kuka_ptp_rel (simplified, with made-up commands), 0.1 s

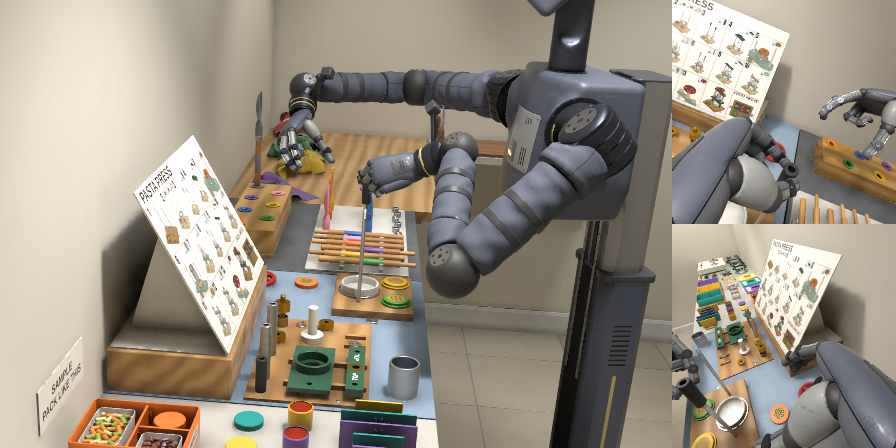R joints 74 66 -74 90 133 -66 -12, 502 -244 1057, -43 53 -73, 78 62 0, 89, tips 15 -5 124, 24 99 125, 6 99 125, -9 40 66, -21 39 59. L joints 46 9 -75 132 -4 -96 125, 397 -130 1049, 27 -78 -57, -94 -33 1, 4, tips 16 -33 124, 15 -60 126, 6 -45 63, -10 -43 55, -22 -42 51. Torso joints 721. Base. Camera 717 1595 1521, -14 -94 -31, -99 13 6

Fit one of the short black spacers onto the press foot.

R: GRIP(88.6)
L: GRIP(0.0)
